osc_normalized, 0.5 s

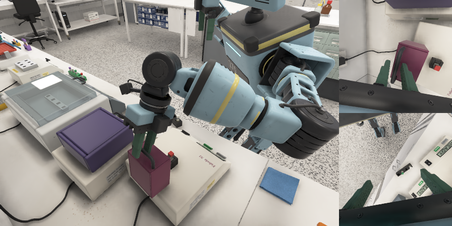R 295 48 392, 0 0 -100, 0 100 0, 110. L 554 471 244, 32 23 -92, -73 -56 -39, 25. Camera 513 783 612, -8 -77 -63, -99 12 -2

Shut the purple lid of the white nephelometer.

[0.000, 0.000, 0.000, 0.000, 0.000, 0.000, -1.00, -0.004, 0.000, 0.000, 0.000, 0.000, 0.000, 0.70]
